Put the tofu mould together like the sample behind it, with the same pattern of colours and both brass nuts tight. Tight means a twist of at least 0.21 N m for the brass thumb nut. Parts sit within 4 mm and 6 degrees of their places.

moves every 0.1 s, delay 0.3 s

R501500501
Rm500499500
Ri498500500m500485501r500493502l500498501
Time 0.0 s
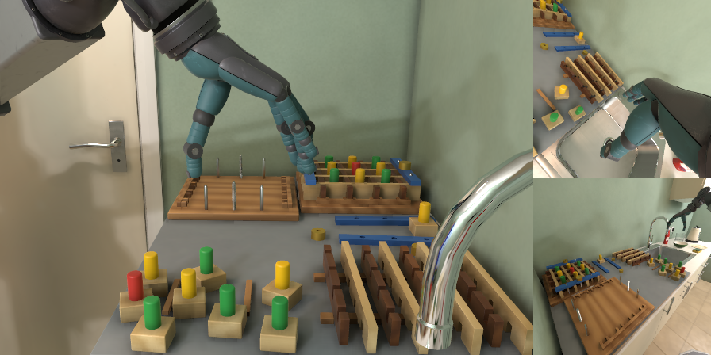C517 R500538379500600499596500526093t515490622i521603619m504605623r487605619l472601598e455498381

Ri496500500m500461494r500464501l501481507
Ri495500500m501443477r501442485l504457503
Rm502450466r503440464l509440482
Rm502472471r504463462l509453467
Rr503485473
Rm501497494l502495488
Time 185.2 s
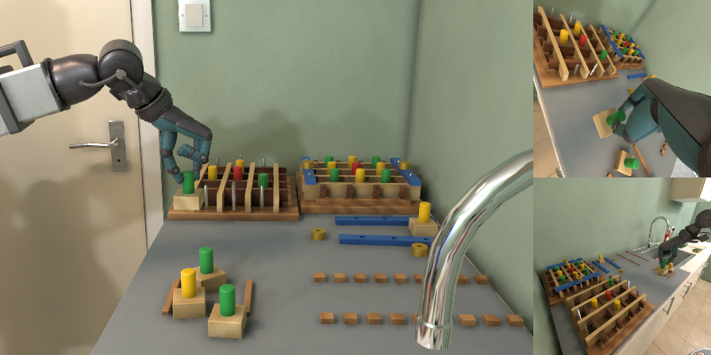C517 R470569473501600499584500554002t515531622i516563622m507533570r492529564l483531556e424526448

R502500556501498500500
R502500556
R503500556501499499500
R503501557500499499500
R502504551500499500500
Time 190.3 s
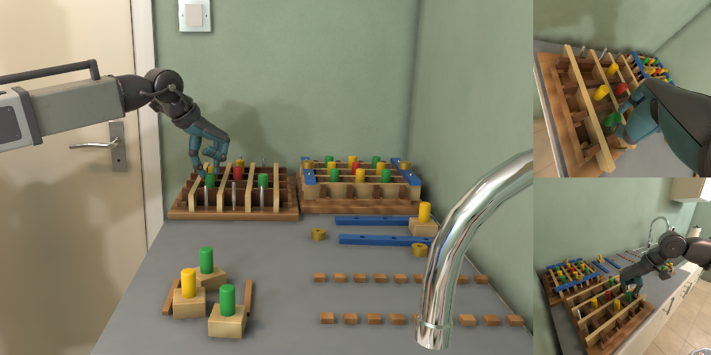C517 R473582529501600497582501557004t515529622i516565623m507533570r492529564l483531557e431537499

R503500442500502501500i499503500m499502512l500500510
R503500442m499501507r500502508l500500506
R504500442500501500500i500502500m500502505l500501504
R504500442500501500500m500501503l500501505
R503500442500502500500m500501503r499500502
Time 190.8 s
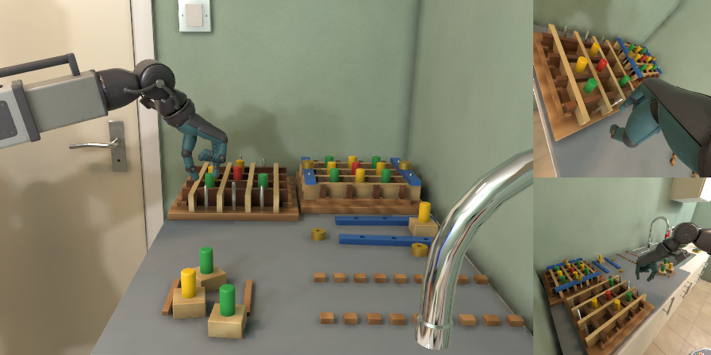C517 R474578506500600497583501555014t515524622i515570623m507534579r492530570l482531563e430533479

R503500442m500501503
R504500442500502500500l500500502
R504500443
R503500443
R503500442500501500500
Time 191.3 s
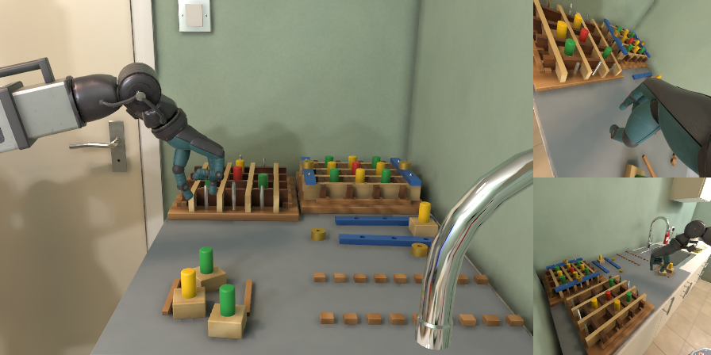C517 R475578473500600498585501553016t515523622i515572623m507536586r491531578l482532569e429533454

R504500442500502500500
R504501443
R504501443499502501500
R505502444
R504506452500501500500
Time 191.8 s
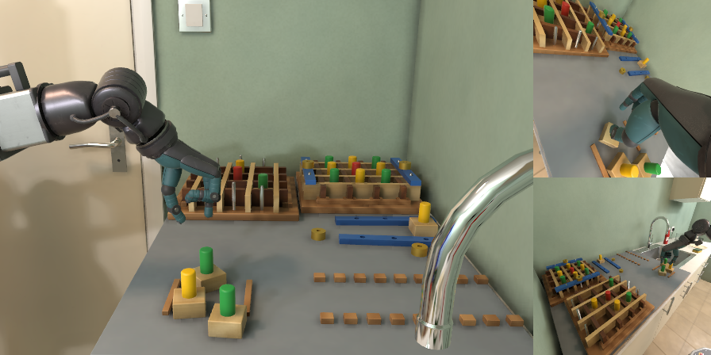C517 R476578443501600499586500551016t515523622i515572623m507536586r491531578l482532570e429533429

R502511463500501500500
R501514478
R501513491
R501508499
hold
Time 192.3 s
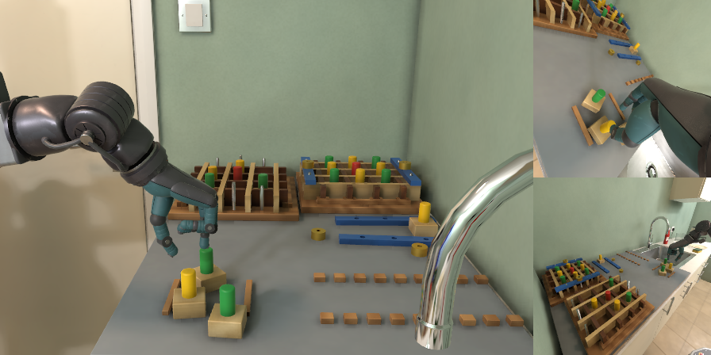C517 R477581419500600500587500549016t515523622i515572623m507536586r491531578l482532570e430535408

hold
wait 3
R501501501
hold
hold
hold
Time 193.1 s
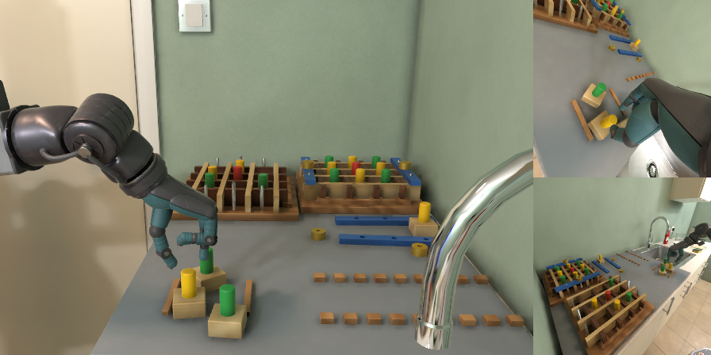C517 R477584418500600499587500549016t515523622i515572623m507536586r491531578l482532570e430538407

R500506501
R500511501
R501515500
R501516500
R501512500
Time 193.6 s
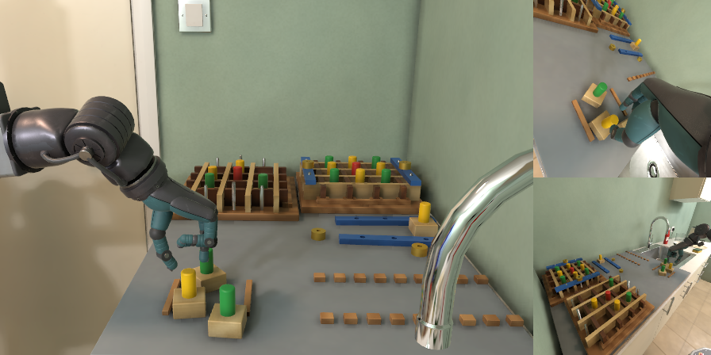C517 R477586418500600499587501549016t515523622i515572623m507536586r491531578l482532570e430539407

R500507500
R501503500
hold
hold
hold
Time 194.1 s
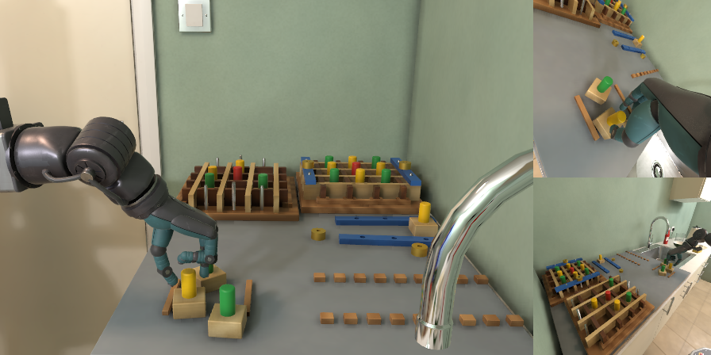C517 R476592418500600499587501549016t515523622i515572623m507536586r491531578l482532570e430544407

Rt500503500i500499500
Rt500506500i500496500
Rt500509500i500493500
Rt500510501i501492500
Rt500509500i501491499
Rt500499500i500499500
Rt500504497i500495499m500500499r500500498l501500499
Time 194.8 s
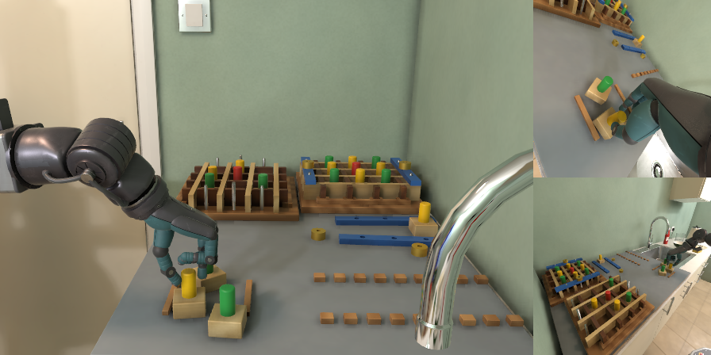C517 R477592418500600499587501549007t515530622i515567623m507536586r491531578l482532570e430544407

Rt501510495i501490498m500498496r501499496l501500497
Rt502515494i502486497l502499496
Rt502513495i502487497m500498496r500499496l502500496
Ri502486497m500498496r500499496l502500496
Rt501513496m500498496r500499496l501499496
R501498500m500499496r500499496l501499496
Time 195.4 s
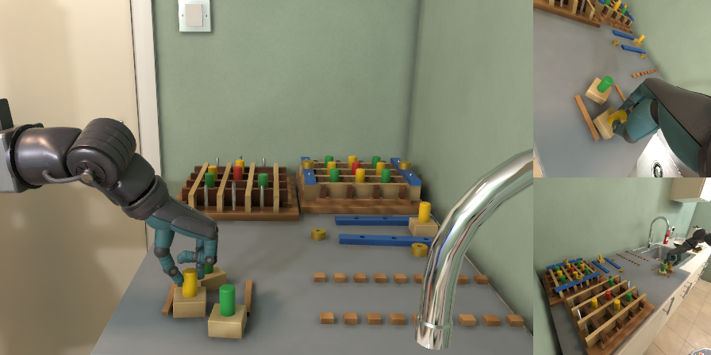C517 R477592418500600499587501549002t515533621i515565623m507535583r492530576l482531567e430544407

R501494500m500499496r500499496l500499496
R501484500i502487497m500499496r500499496
R500472500m500499496r500499496l500500498
R501463505500501500500m500499496r500499496l500501498
R503458515
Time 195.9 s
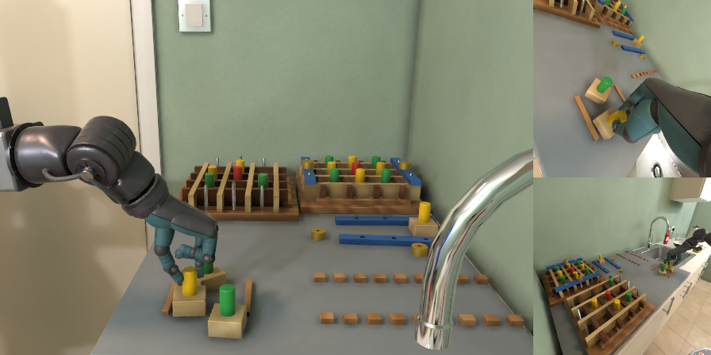C517 R477591418500600499587501549001t515533621i515564622m507533578r492529571l484530561e430543407

R504462529500501500500m500500497r500500497
R504471541500501500500
R505481549500502500500
R505489553m500501498r500501498l501500500
R505494554501502500500
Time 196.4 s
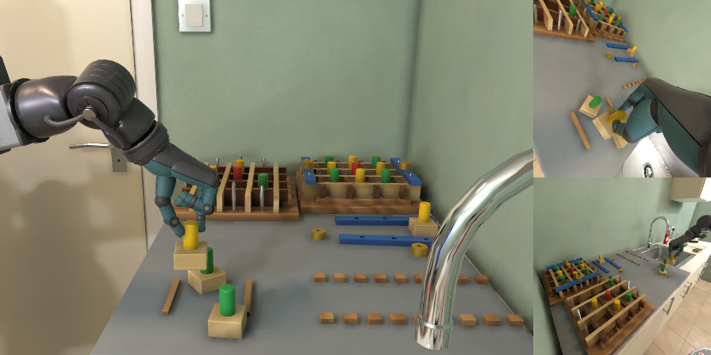C517 R477573424500600499588500548000t515533621i516564622m507531572r492528566l483531557e431529412

R505497554
R506499553501502500500
R506500554
R506500554500502500500
R505500554500502500500
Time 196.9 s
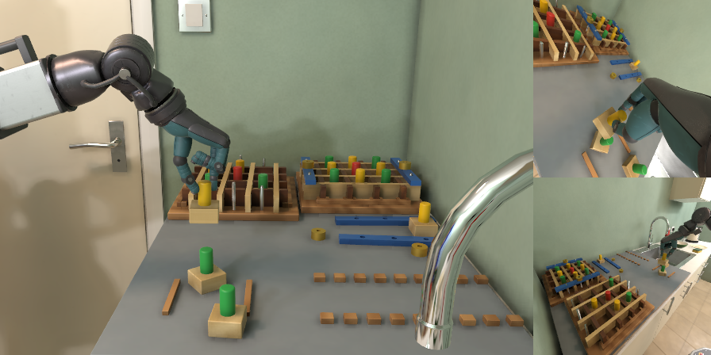C517 R480566451500600499589500545001t515533621i516564622m507533570r492529565l483531556e432523435

R505500554
R505500553501502500500
R506500553
R506500553501502500500
R506500553501502499500
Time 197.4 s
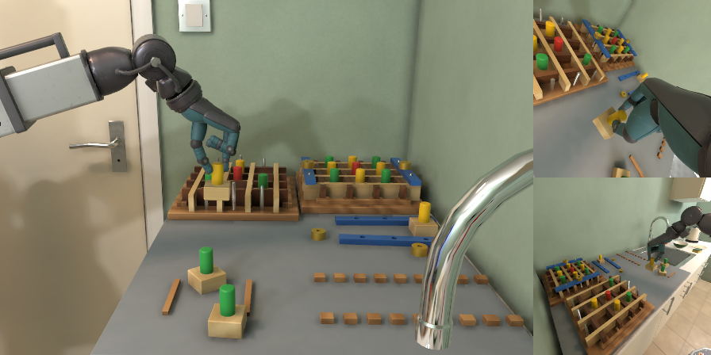C517 R483566479500600498591501542001t515533621i516564622m507533570r492529565l483531556e435523459

R505500553501502499500
R505501553500502500500
R505504553
R505509547501501500500
R504515537501501500500
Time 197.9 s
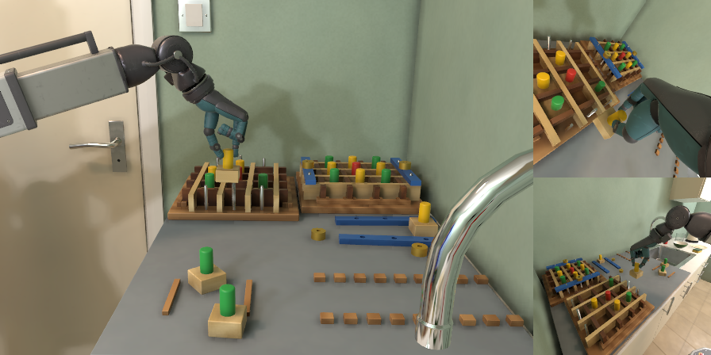C517 R485566508501600499592500539001t515533621i516564622m507533570r492529565l483531556e439523484

R503518523
R502517511
R501511502
hold
hold
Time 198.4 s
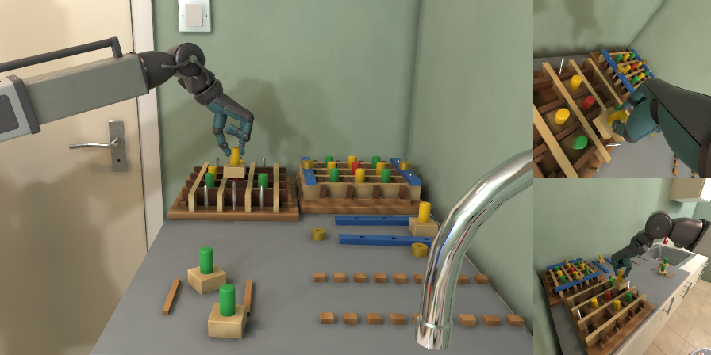C517 R487571529500600499593500537001t515533621i516564622m507533570r492529565l483531556e442527503

hold
hold
hold
R501499497
hold
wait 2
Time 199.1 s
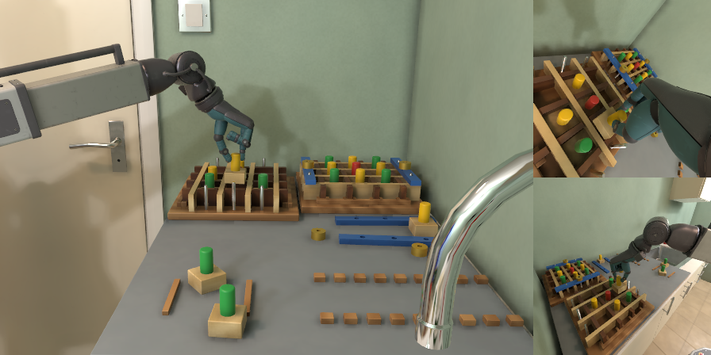C517 R488575530500600499593500537001t515533621i516564622m507533570r492529565l483531556e442530504

hold
R501502499500500498500
R501504499499499497500
R500506498
R500506498500499499500
R501506499
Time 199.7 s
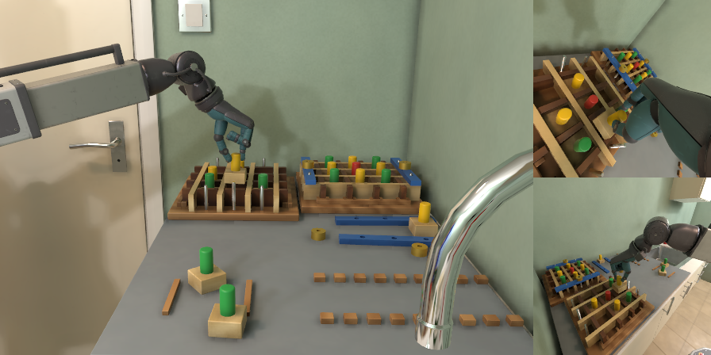C517 R488575530501600499593499537001t515533621i516564622m507533570r492529565l483531556e442530504

R501505499
R501505499
R501506499
R501506499
R501506499
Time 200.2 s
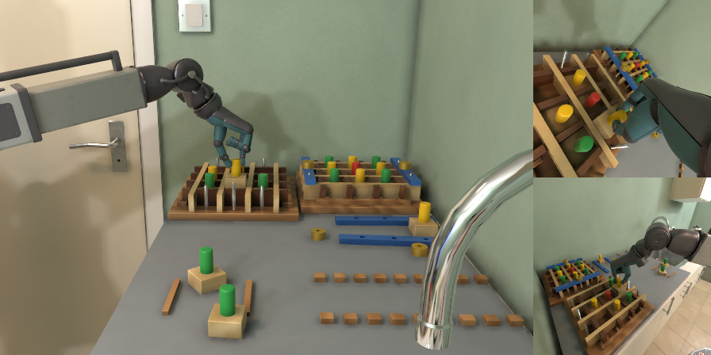C517 R488578530503600498592498538001t515533621i516564622m507533570r492529565l483531556e441533503

R500505499
R500505499
R501505499
R501506499
R501506499
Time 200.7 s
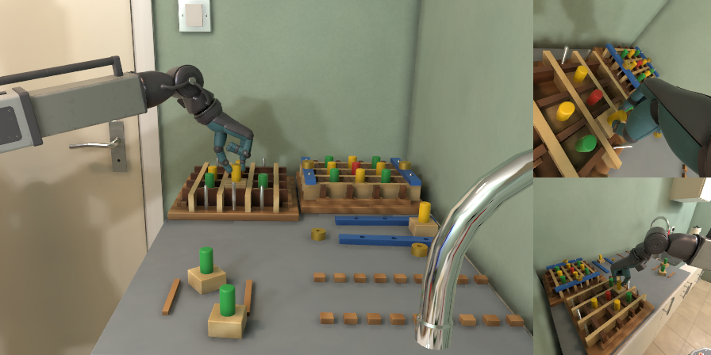C517 R488582530503600498592498538001t515533621i516564622m507533570r492529565l483531556e441536503

R501506499
R501505499
R500505499
R500506499
R501506499
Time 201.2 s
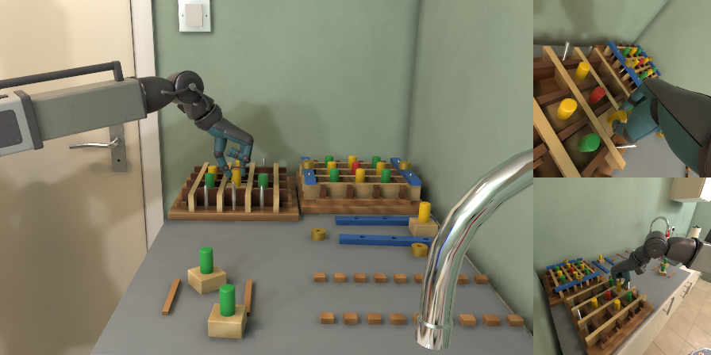C517 R488585530503600498592498538001t515533621i516564622m507533570r492529565l483531556e441538503

R501504499
hold
Rt503513495r499500498
hold
Rt502512496i501488497
